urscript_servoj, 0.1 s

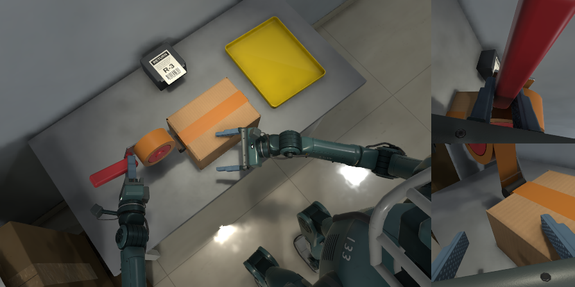R joints 18 15 -42 101 -146 36 -15, 493 57 864, 58 72 -37, 79 -60 7, 96. L joints 53 67 -73 95 -148 -3 109, 600 287 953, 84 -49 -23, -1 -44 90, 22. Torso joints 395. Base. Camera 247 263 1906, 25 -19 -95, -62 -78 -1
servoj([0.3180, 0.2652, -0.7385, 1.7591, -2.5495, 0.6231, -0.2541]) # right
rq_move(32) # right
servoj([0.9198, 1.1636, -1.2732, 1.6496, -2.5781, -0.0593, 1.8986]) # left
rq_move(205) # left
set_torso([0.395])
set_base([0.000, 0.000, 0.0000])

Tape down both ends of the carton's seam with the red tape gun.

servoj([0.3308, 0.2652, -0.7489, 1.7078, -2.4956, 0.6541, -0.2421]) # right
servoj([0.8380, 1.1168, -1.2442, 1.5626, -2.4341, -0.1756, 1.7915]) # left
rq_move(254) # left
set_base([0.000, 0.000, -0.0001])
